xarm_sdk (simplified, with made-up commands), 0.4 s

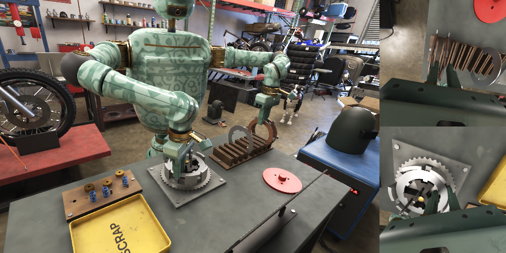R 519 -119 926, -3 3 -100, 67 -74 -4, 23. L 401 306 992, 0 0 -100, 21 -98 0, 20. Base. Camera 951 -299 1304, -81 39 -43, 40 91 6
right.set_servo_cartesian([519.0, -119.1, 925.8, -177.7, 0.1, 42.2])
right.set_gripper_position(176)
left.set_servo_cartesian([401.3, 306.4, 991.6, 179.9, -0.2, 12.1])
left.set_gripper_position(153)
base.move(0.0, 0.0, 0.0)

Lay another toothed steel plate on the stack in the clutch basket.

right.set_servo_cartesian([519.6, -119.1, 922.4, -177.4, -0.1, 42.2])
right.set_gripper_position(0)
left.set_servo_cartesian([401.2, 306.3, 991.8, 179.9, -0.2, 12.1])
base.move(0.2, 0.1, 0.0)
